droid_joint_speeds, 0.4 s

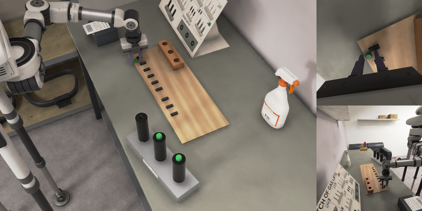R joints -76 87 101 101 95 80 -104, 693 219 24, 0 0 -100, 98 -20 0, 30. Torso joints 658. Base. Camera 318 -953 1209, 23 58 -78, 91 -42 -4

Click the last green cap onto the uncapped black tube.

[0.00, 0.00, 0.00, 0.00, 0.00, 0.00, 0.00, 0.97, 0.000, 0.000, 0.000, 0.000]
